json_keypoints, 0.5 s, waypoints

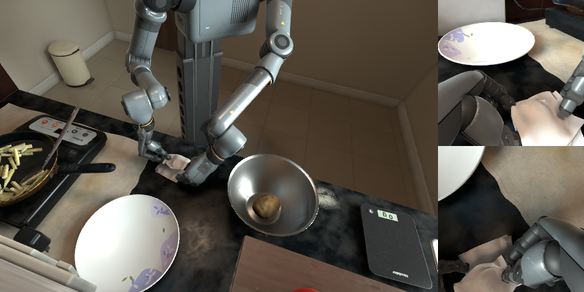R 391 -350 898, 38 61 -69, -23 -66 -71, 0, tips 14 40 125, 24 53 126, 6 44 66, -13 42 59. L 460 -310 873, -50 -27 -82, -59 80 10, 11, tips 19 -26 123, 25 -63 124, 6 -44 69, -13 -40 61. Camera 883 -445 1577, -53 33 -78, 45 89 7
{"right": {"points": [345.7, -423.8, 981.6, 393.8, -343.7, 905.6, 389.2, -357.0, 891.4], "thumb": [14.5, 40.2, 124.8], "index": [24.0, 53.0, 125.7], "middle": [5.6, 43.9, 66.2], "ring": [-13.4, 41.9, 58.8]}, "left": {"points": [520.3, -278.3, 971.2, 450.9, -297.9, 874.1, 469.2, -323.0, 871.1], "thumb": [18.8, -25.7, 123.3], "index": [25.0, -62.9, 123.8], "middle": [5.6, -44.0, 69.3], "ring": [-13.2, -40.3, 61.4]}}

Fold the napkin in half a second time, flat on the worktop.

{"right": {"points": [349.2, -430.8, 971.3, 397.4, -350.1, 896.1, 392.2, -363.0, 881.6], "thumb": [17.6, 51.8, 121.4], "index": [23.0, 42.3, 121.7], "middle": [5.6, 43.9, 66.5], "ring": [-13.3, 41.6, 58.9]}, "left": {"points": [518.7, -279.4, 966.3, 450.2, -300.2, 868.9, 467.5, -323.7, 866.2], "thumb": [16.8, -29.1, 123.1], "index": [25.0, -63.9, 124.8], "middle": [5.6, -44.0, 72.2], "ring": [-13.3, -40.6, 64.3]}}
